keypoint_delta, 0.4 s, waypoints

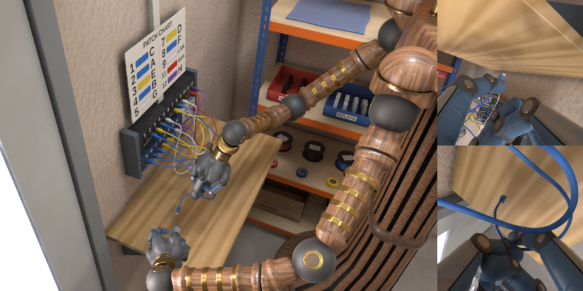R -19 1071 944, -40 90 -16, 77 24 -59, 0, tips 0 11 159, 9 0 178, 0 -25 113, -9 0 178. L -102 1147 825, 1 48 88, -43 80 -43, 0, tips 0 -33 116, 22 0 179, 0 8 148, -23 0 179. Base. Camera 1254, 3 66 75, 100 -5 0

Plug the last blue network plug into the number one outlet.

Rt500501500i499500500m500499500r502500499 L500500501t500499506i500500500m501508492r500500500 B500500500
